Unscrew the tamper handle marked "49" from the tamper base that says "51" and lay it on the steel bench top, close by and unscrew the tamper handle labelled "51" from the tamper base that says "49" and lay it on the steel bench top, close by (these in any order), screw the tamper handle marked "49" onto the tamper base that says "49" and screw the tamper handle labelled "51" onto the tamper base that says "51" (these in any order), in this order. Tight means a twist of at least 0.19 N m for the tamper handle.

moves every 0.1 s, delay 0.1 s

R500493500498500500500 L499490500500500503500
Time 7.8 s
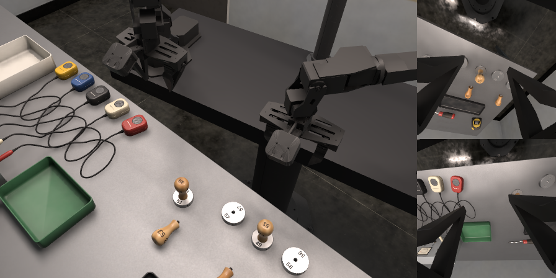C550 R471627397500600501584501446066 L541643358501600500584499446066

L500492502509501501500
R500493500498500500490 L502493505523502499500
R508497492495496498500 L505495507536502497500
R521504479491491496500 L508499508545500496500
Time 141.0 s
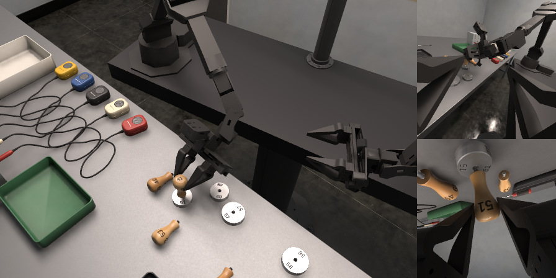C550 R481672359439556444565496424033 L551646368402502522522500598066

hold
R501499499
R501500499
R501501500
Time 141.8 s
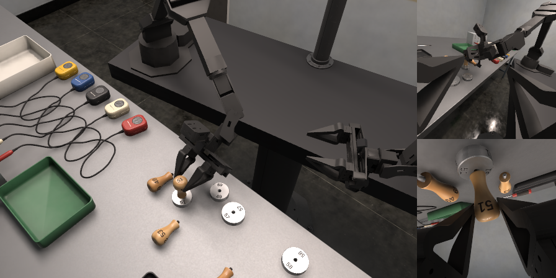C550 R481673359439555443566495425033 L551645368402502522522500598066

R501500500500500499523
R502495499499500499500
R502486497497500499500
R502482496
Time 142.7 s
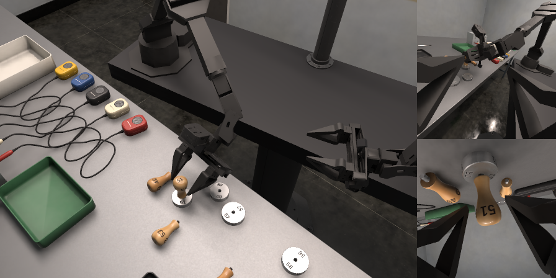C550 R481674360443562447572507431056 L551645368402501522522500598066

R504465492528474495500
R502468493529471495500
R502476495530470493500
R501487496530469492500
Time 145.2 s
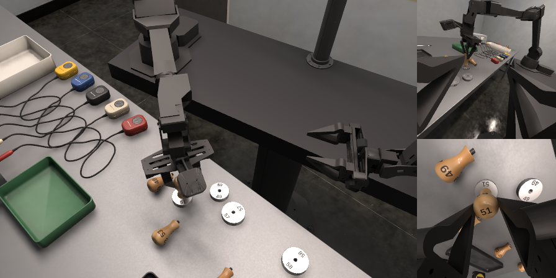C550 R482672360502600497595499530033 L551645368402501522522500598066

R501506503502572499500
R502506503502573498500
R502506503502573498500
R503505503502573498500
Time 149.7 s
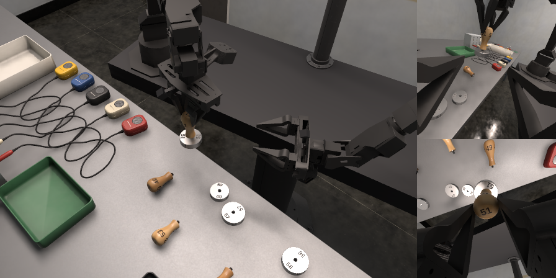C550 R489634379501600498421502561033 L519645375402501522522500598066

R504457511492443501500 L445494515
R503460509492455500500 L455494512
R502465507493472499500 L470494508
hold
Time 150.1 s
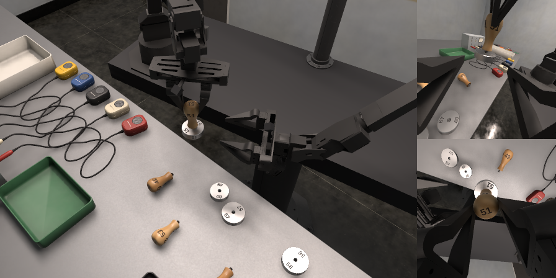C550 R490630381501600497400502509033 L505645379402501522522500598066

R501470504493495498500
R501471503 L495492502
L493492502
L481492506500500501500
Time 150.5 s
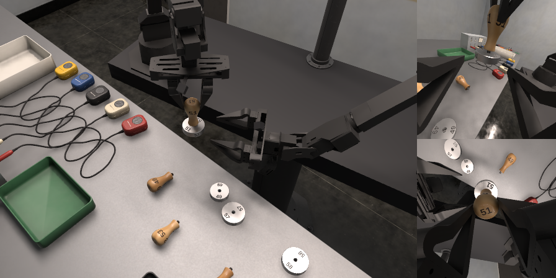C550 R490629382502600498400502497033 L501645380402501522522500598066

L467493510
L462492511
L466492510500501501500
L474491507
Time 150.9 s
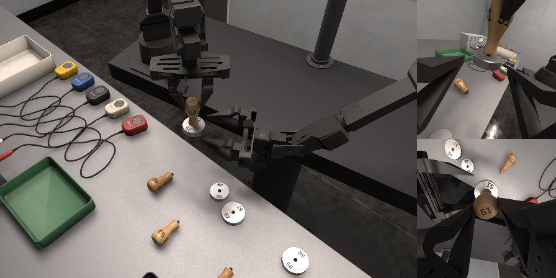C550 R490629382502600497400502497033 L493645382402502522522500598066

L482491504
L488491503
hold
hold
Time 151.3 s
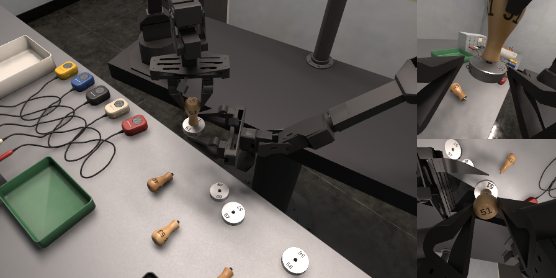C550 R490629382502600497400502497033 L488646383403503522522501598066

hold
L499484500500500503460
L500478499500500504460
L500477498500500504460
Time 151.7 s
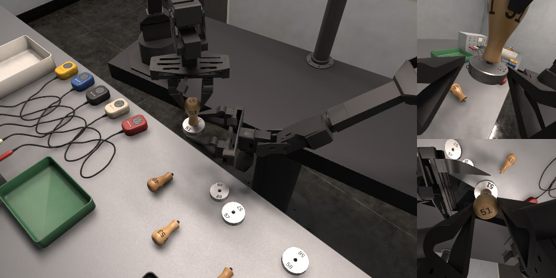C550 R490629382502600497400502497033 L488646383403503522522501598050

L500477498500500504490
L500477498500500504490
L500477498500500504490
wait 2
R500478502495524497500
R500483502497549497500
R501484502498570496500
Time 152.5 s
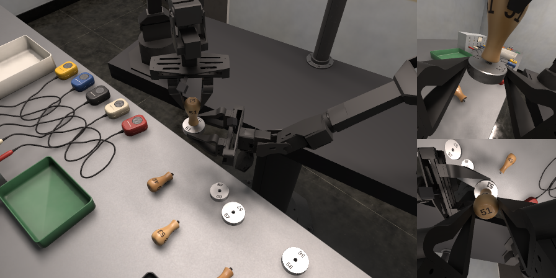C550 R490629382502600497400502501033 L488646383403503522522501597051

R500484501498577496500
R500485502498579496500
R499485502498580496500
R498485502498580496500
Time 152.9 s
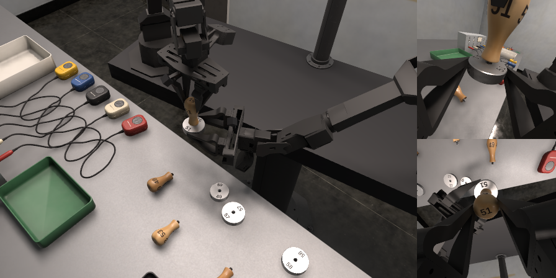C550 R491629382502600497440503580033 L488646383403503523523501597051

R498485502499580496500
R498485502499580496500
R498486501499580496500
R499486501499580496500
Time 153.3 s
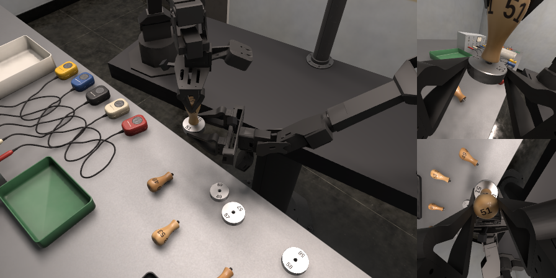C550 R491629382502600497514502599033 L488646384403503523523501597051

R499486501499580496500
R499486501499580496500
R500486501499579496500
R500486500499579496500
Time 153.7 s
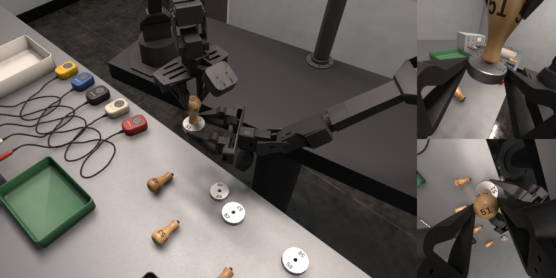C550 R491629382502600497586500551033 L488646384403503523523502597051

R500486500499579496500
R500486500499579496500
R500487500498580495500
R500487500498580495500
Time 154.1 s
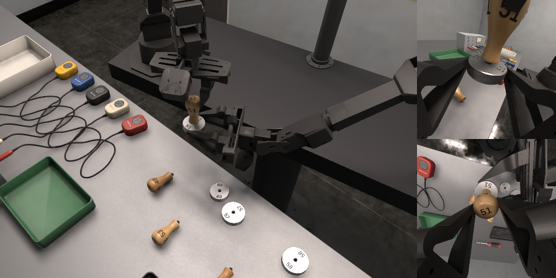C550 R490628382502600497589497455033 L488645384403503523523502597051

R500487500498579495500
R501487501499579495500
R501487501499579495500
R502487501499579495500
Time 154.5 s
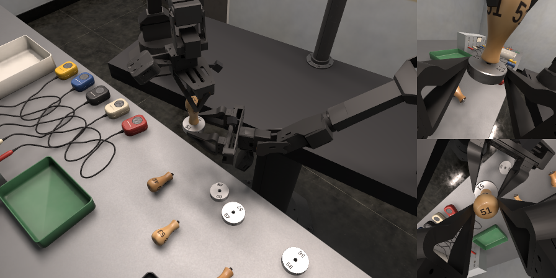C550 R490628381502600497521497402033 L488645383403503523523501597051

R502487501498579495500
R502486501498579495500
R502486501498575495500
R502486501498554496500
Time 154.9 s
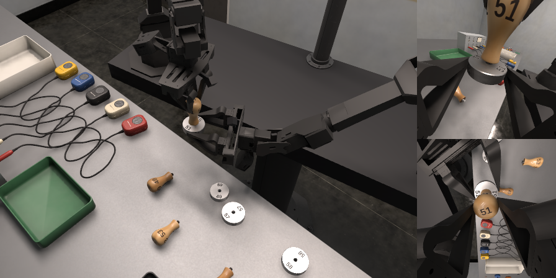C550 R490628381502600497437498422033 L488645383403503523523500597051

R502486501497530497500
hold
hold
R502486501497501498512
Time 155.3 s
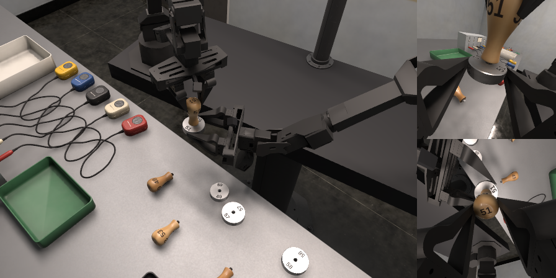C550 R490628381502600497414500449033 L488645383403503523523500597051

hold
R502486501
hold
R501486501496496499500
R501488502495476500500
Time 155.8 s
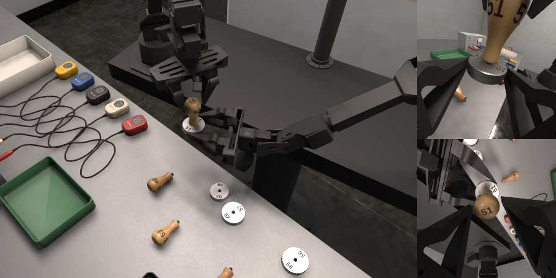C550 R490628381502600497413500450045 L488645383403503522522501597051

R500491503494451502500
R500494503494432503500
R499494503493423503500
R500492502493421503500
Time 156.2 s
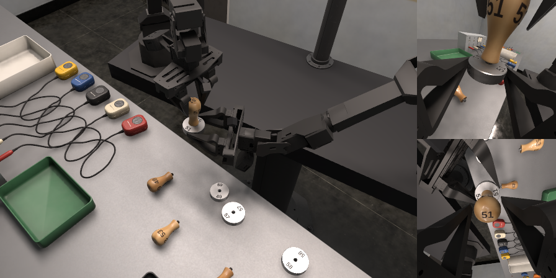C550 R490631381502600497441499420045 L488645383403503522522501597051

R500492502493420503500
R500492501493420503500
R500492502493420503500
R500489502494421503500
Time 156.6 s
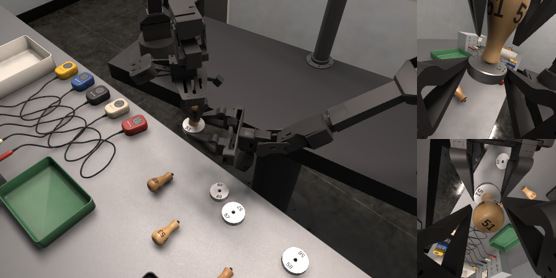C550 R490635381502600497526497403045 L488645383403503522522501597051

R499485502494421503500
R499483502494420503500
R499482502494420503500
R499482502494420503500
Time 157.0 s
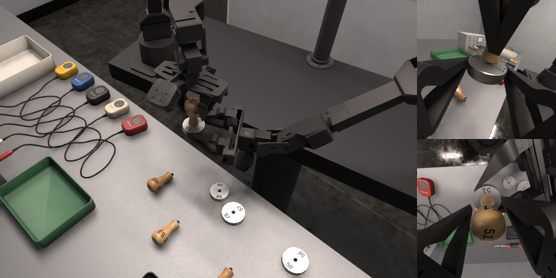C550 R490637381501600497595498470045 L488645383403503522522501597051

R499481502494421503500
R499481501494421503500
R499481501494421503500
R499481501493421503500
